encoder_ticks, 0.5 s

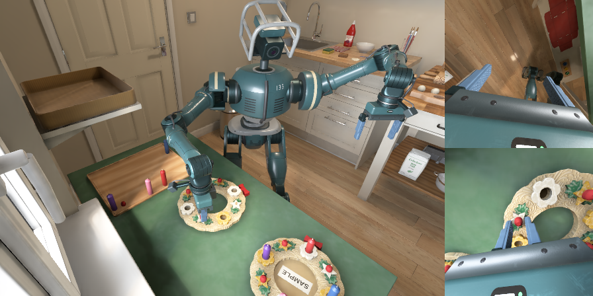R joints 83 31 -75 60 -102 97 -80, 598 -259 50, 0 -1 -100, -96 -29 0, 26. L joints -21 126 34 100 124 -91 28, 408 349 237, 0 0 -100, 0 -100 0, 110. Torso joints 262. Base. Camera 1138 -190 705, -82 0 -58, 0 100 -1
2988,2405,1200,2727,892,3152,1135,26,1805,3479,2431,3191,3457,1014,2365,110,262,0,0,2048

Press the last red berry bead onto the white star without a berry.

3007,2518,1202,2798,892,3178,1060,26,1805,3479,2432,3191,3457,1014,2365,110,262,0,0,2048
